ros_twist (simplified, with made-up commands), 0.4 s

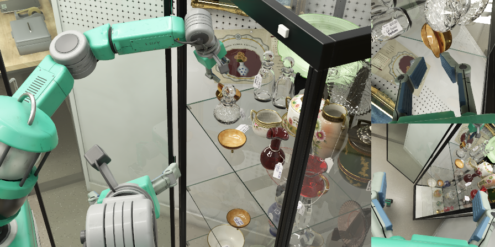R 295 -87 698, 26 82 -51, 95 -14 26, 116. L 698 451 504, 43 23 -87, -85 -22 -48, 25. Base. Camera 187 -604 1233, 28 73 -62, 94 -35 0

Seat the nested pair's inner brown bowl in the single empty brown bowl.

right_twist: {linear: {x: 0.000, y: 0.000, z: 0.000}, angular: {x: 0.00, y: 0.00, z: 0.00}}
right_gripper: {position: 0.116}
left_twist: {linear: {x: 0.013, y: 0.015, z: -0.035}, angular: {x: 0.02, y: 0.10, z: -0.01}}
left_gripper: {position: 0.025}
cmd_vel: {linear: {x: 0.000, y: 0.000}, angular: {z: 0.000}}
